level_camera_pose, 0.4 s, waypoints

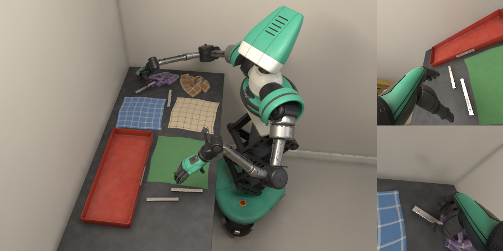R -280 1327 1585, -1 100 -1, -66 0 76, 32, tips 15 23 124, 24 70 125, 6 70 125, -10 40 66, -21 39 60. L 3 1196 811, 0 100 0, 97 0 26, 96, tips 15 12 123, 21 -106 124, 4 -106 125, -13 -107 122, -28 -104 102. Base. Camera 2229, 0 74 68, 100 0 0
R430832646499600499434500576032t500500500i500500500m500500500r500500500l500500500 L501799453500600500597500526096t500500500i500500500m500500500r500500500l500500500 B500500500

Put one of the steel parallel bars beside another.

R430832646499600500435500576032m500501501r499500500l500500501
